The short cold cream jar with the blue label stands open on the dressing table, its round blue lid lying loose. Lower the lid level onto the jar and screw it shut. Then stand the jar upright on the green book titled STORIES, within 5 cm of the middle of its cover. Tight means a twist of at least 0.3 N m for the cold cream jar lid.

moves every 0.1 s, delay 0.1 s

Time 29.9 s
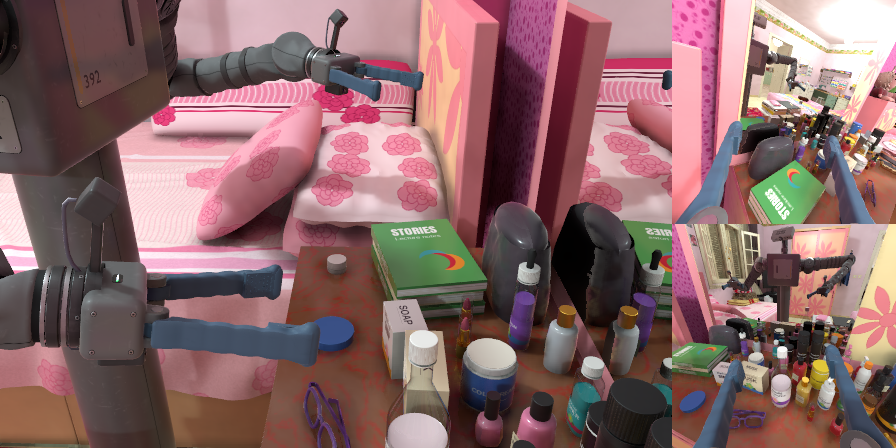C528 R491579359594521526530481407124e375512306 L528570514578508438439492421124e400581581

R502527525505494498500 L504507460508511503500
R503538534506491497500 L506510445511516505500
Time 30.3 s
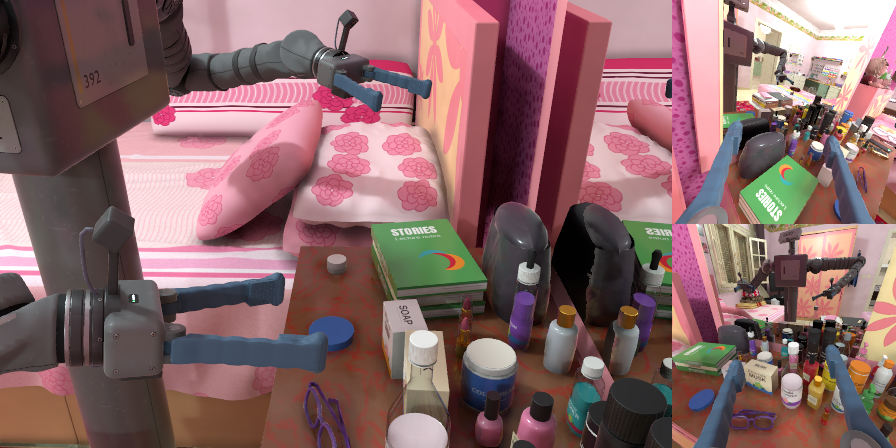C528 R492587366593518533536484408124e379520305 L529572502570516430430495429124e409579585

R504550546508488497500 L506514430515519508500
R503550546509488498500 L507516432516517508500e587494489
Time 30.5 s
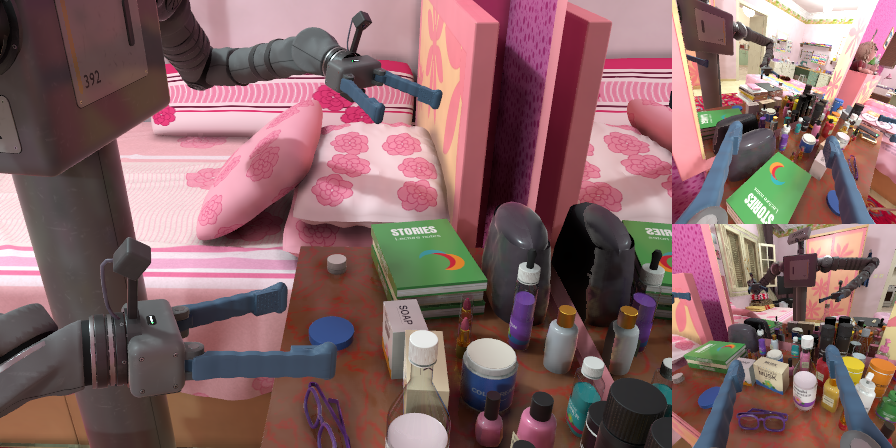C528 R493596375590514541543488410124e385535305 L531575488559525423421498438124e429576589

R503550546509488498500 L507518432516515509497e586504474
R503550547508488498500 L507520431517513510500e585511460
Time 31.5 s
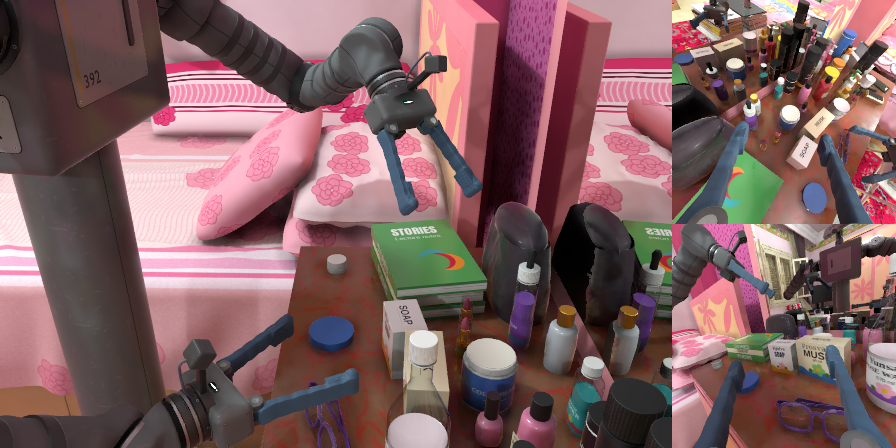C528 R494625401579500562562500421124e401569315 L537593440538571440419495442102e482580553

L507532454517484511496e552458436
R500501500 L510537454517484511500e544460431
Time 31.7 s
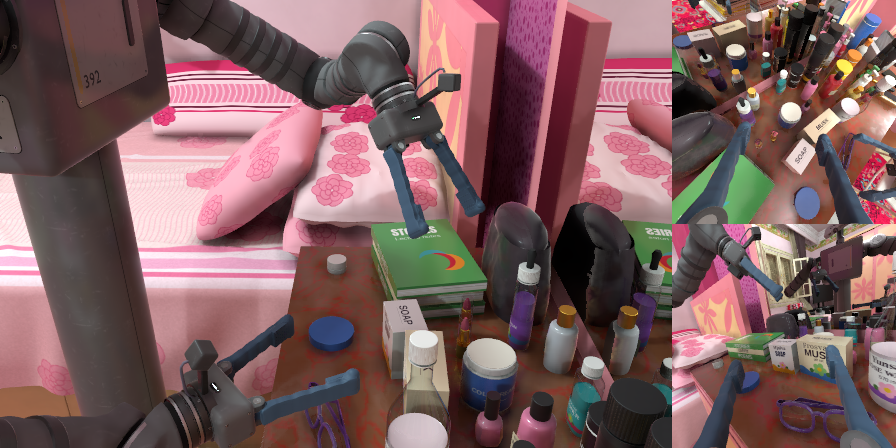C528 R494625402578500562562500422124e401570315 L538598432538578450424495435097e491575543

L513543456515486510500e534464432
L516547460512489508500e525469438
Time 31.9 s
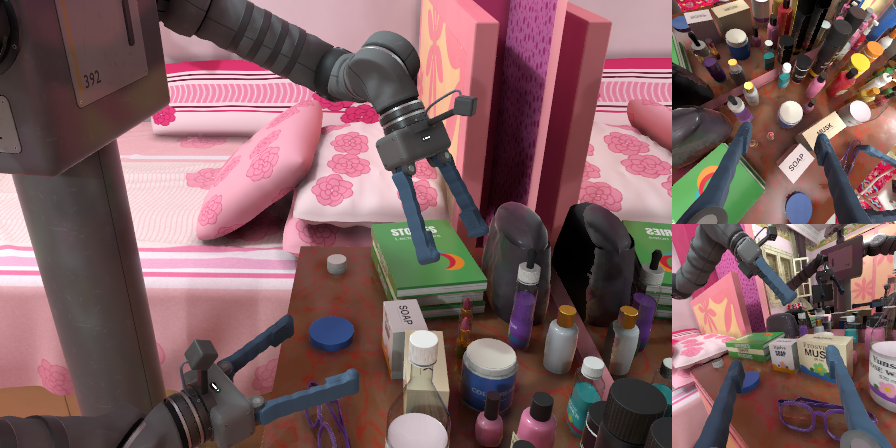C528 R494625402578500562562500422124e401570315 L540604425536585461430497428097e498569533

L519549466509492505497e517474448
L521551472505495503500e511480457
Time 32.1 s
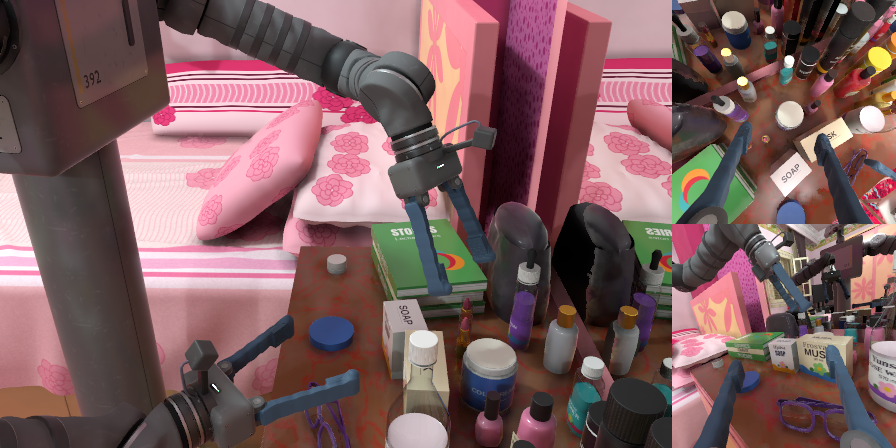C528 R494625402578500562562500422124e401570315 L542611419535589469435499424094e503564523

L520547478503497502500e506485466
L517539483e504490475
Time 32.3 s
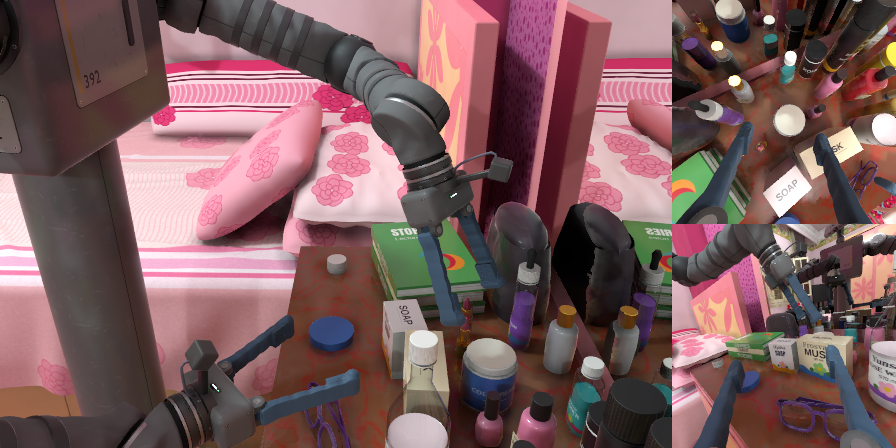C528 R494625402578500562562500422124e401570315 L546619414534590473437500422094e505560515

L512528489e502493483
L507518493e502494491
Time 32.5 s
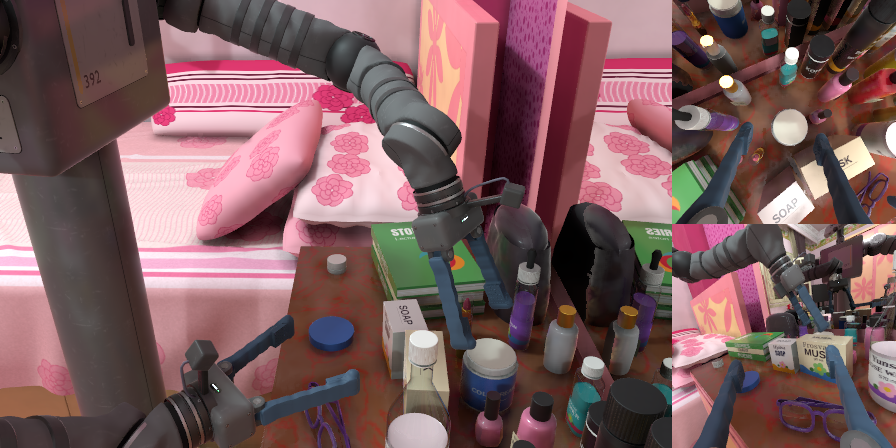C528 R494625402578500562562500422124e401570315 L548625412534591474438501422094e506558510

L504510496e502495496
hold
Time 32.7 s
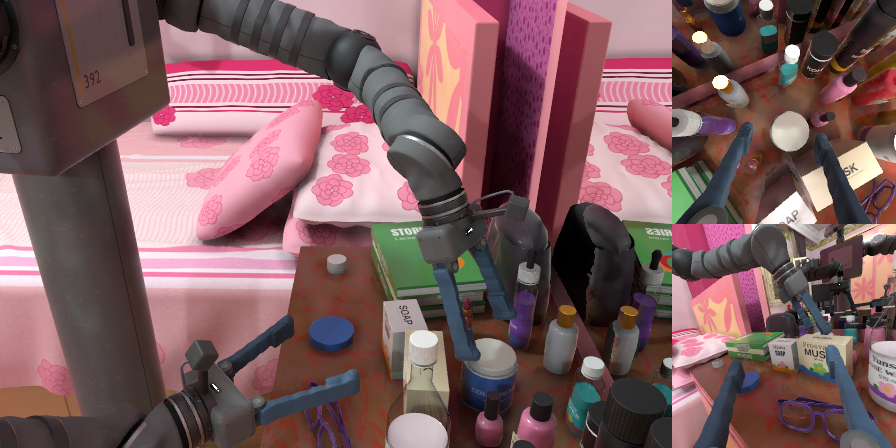C528 R494625402578500562562500422124e401570315 L550628411533591474438500422094e506557508

hold
hold
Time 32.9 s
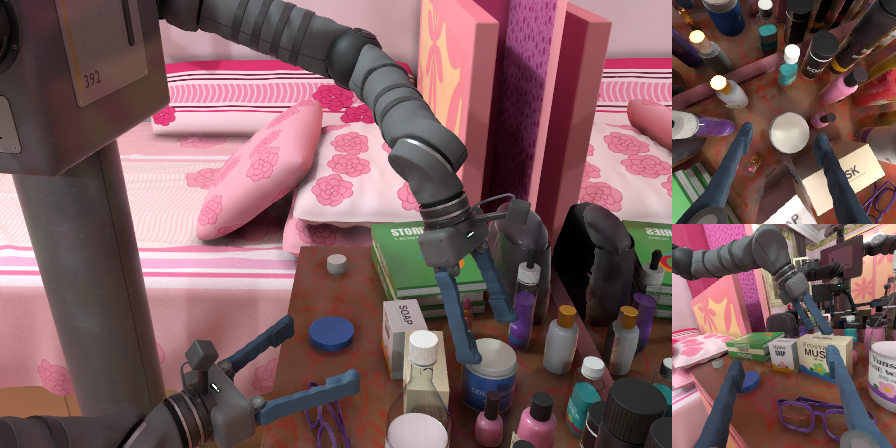C528 R494625402578500562562500422124e401570315 L550629411534590474438500422094e507556507

hold
L499501497500497501497
L497503494501494501494e500496488
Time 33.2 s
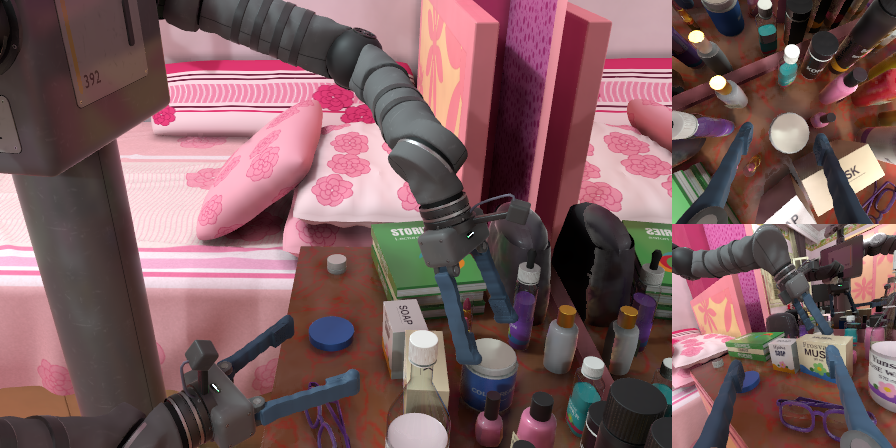C528 R494625402578500562562500422124e401570315 L550629410533590474438500422094e507556507

L498509491501491502500e499497481
L499515490502491502500e498497477
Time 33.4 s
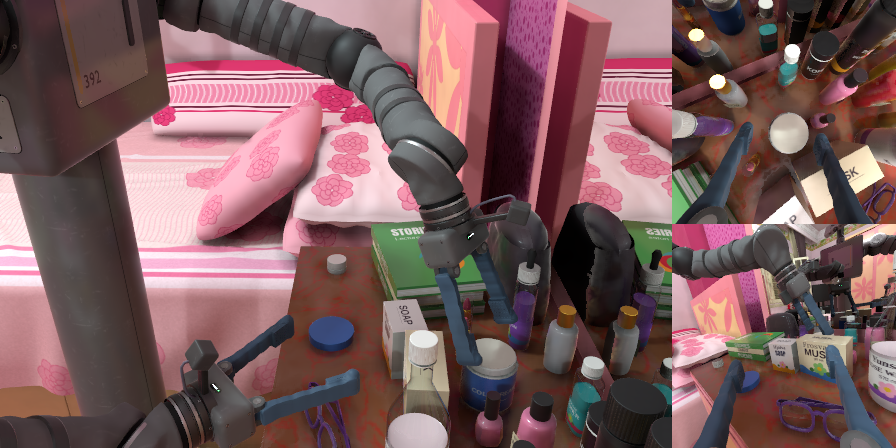C528 R494625402578500562562500422124e401570315 L550629410533591474440500420094e507556506

L502522491e497500478
L505526493e495505481
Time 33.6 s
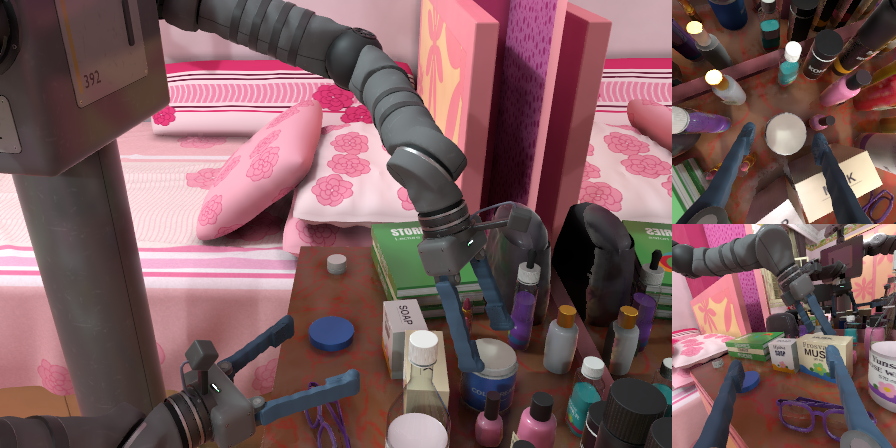C528 R494625402578500562562500422124e401570315 L549631408534591477444500417088e507556503

L506527495e494509485
L505524496
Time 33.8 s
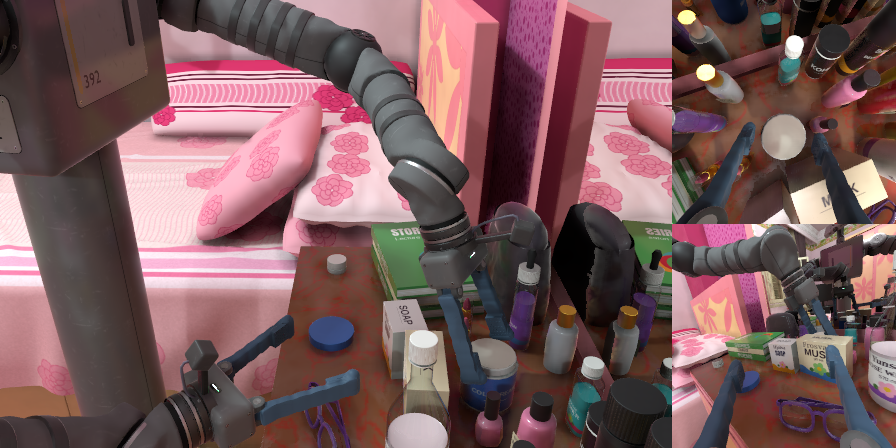C528 R494625402578500562562500422124e401570315 L550635407534592479446500416088e506556499

L504516497
hold
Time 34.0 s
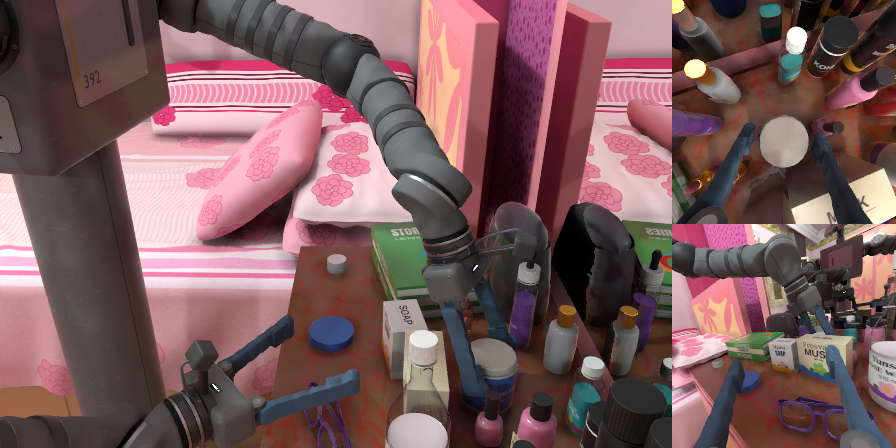C528 R494625402578500562562500422124e401570315 L551639406533592479446500416088e505557497

hold
L501501500500500500460
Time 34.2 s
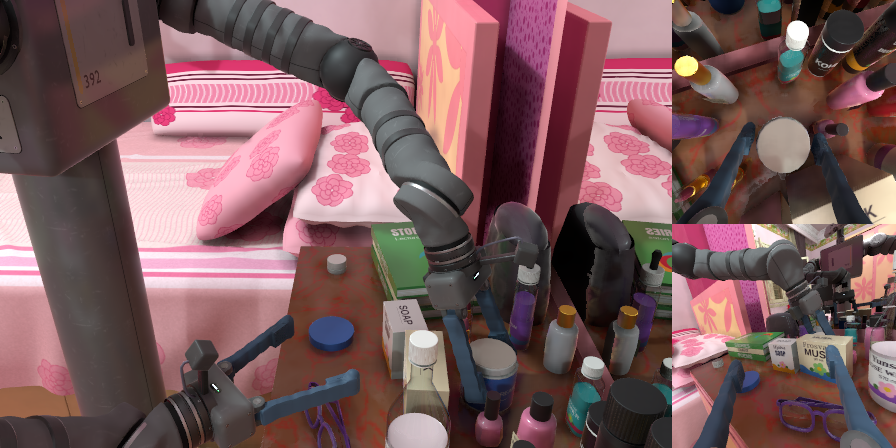C528 R494625402578500562562500422124e401570315 L551641406533592479446500416088e504558496

L500500500500500500460
L500500500500500500460
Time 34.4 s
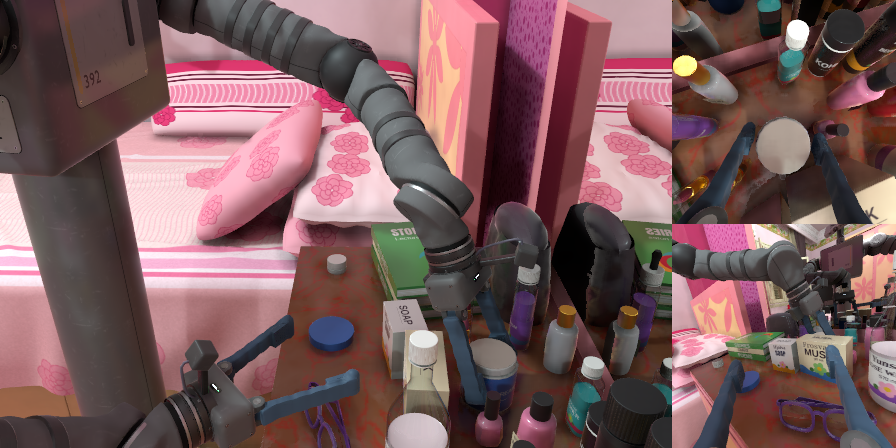C528 R494625402578500562562500422124e401570315 L551641406534592479446500416088e504559496

L500500500500500500460
L500500500500500500490
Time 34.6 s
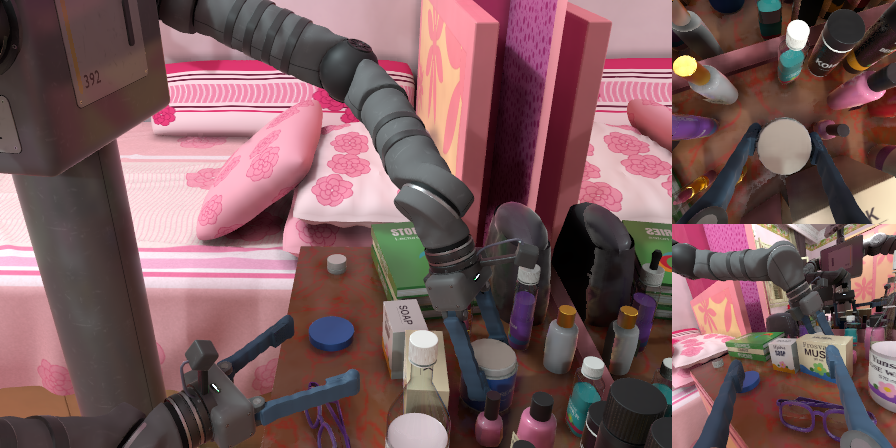C528 R494625402578500562562500422124e401570315 L551641406533592479446500416070e504559496

L500500500500500500490
L500500500500500500490
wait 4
L499487500
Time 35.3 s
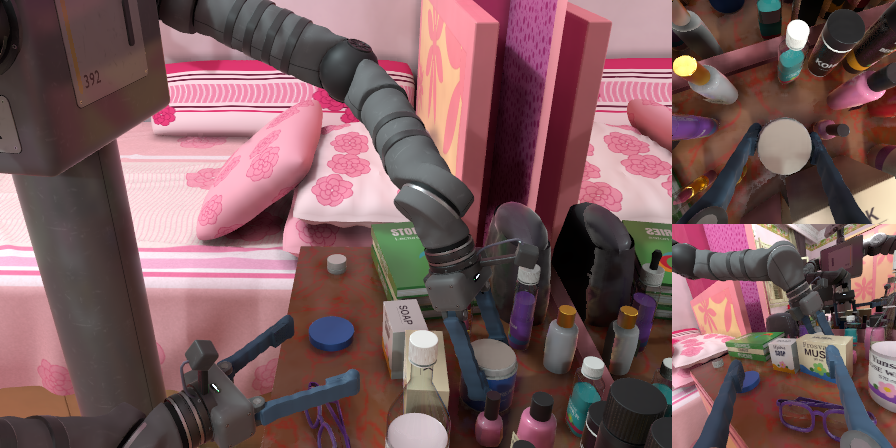C528 R494625402578500562562500422124e401570315 L551641406533592479446500416070e504559496

L497473500
L496453500
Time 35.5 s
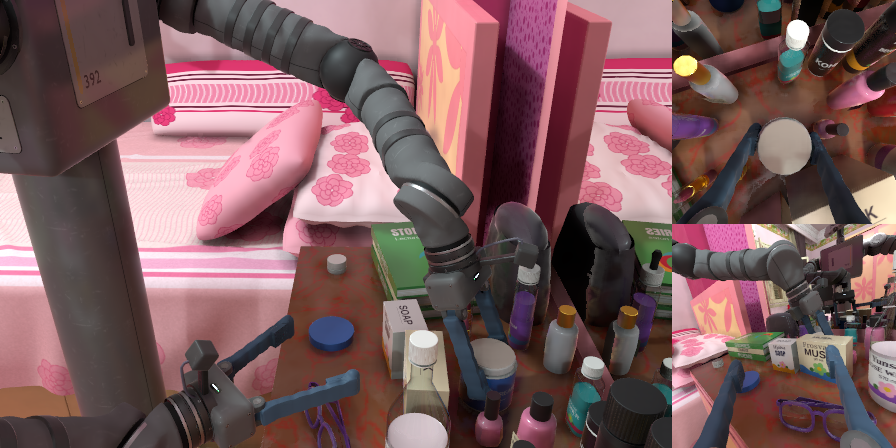C528 R494625402578500562562500422124e401570315 L551640406533592479446500416070e504558496

L494441500
L491433500
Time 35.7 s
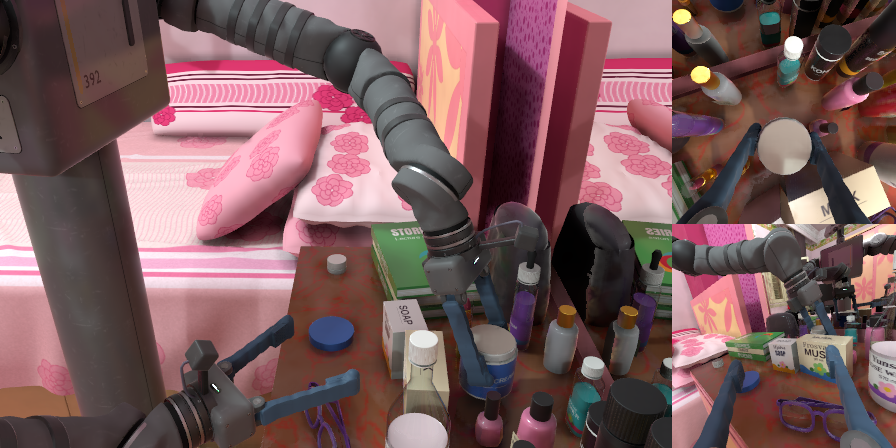C528 R494625402578500562562500422124e401570315 L551633406534592478446500416070e506555498

L486431501500501500500
L474437501500504500500
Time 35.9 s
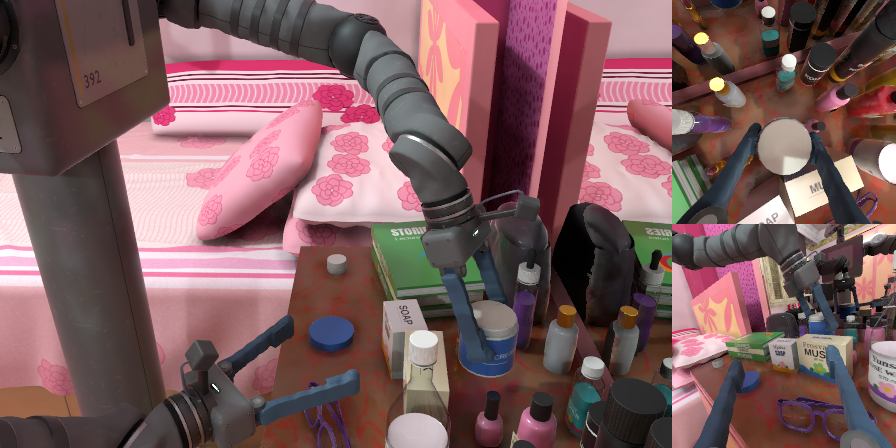C528 R494625402578500562562500422124e401570315 L549623406534592478446500416070e508549500

L461447502500507500500
L447464502500510501500
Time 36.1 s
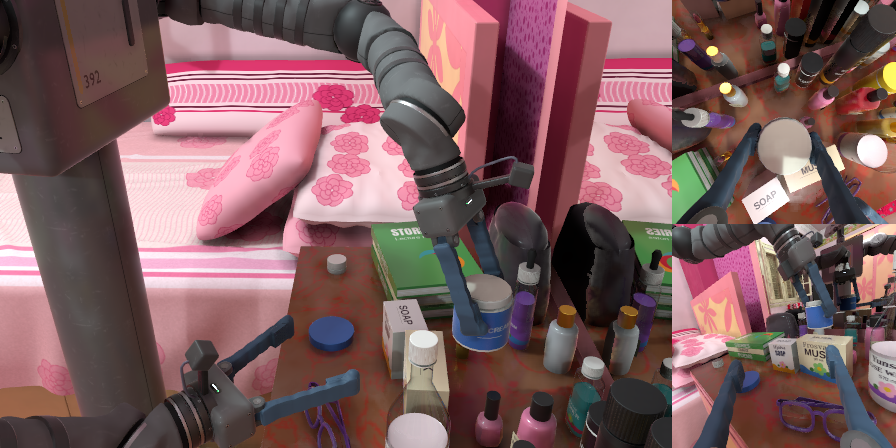C528 R494625402578500562562500422124e401570315 L546613406534591477444500417070e510543502

L437479502501512501500
L432493502501513501500
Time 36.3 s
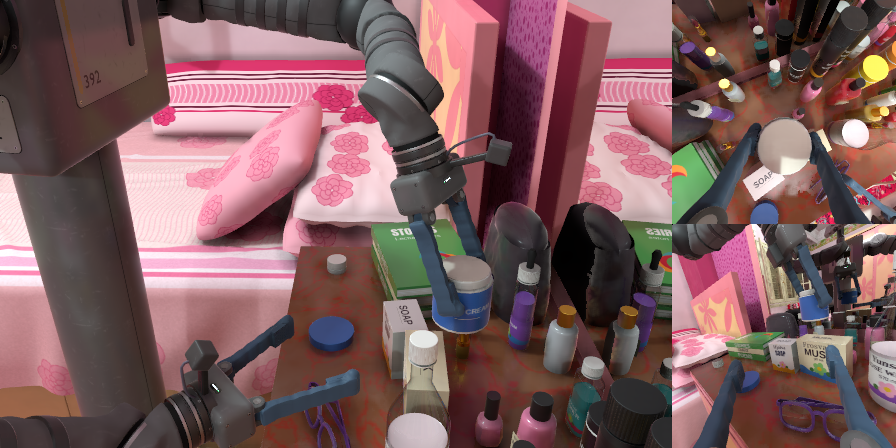C528 R494625402578500562562500422124e401570315 L537607406533591475440500420070e511539505

L430502500501513501500
L434509498500511501500
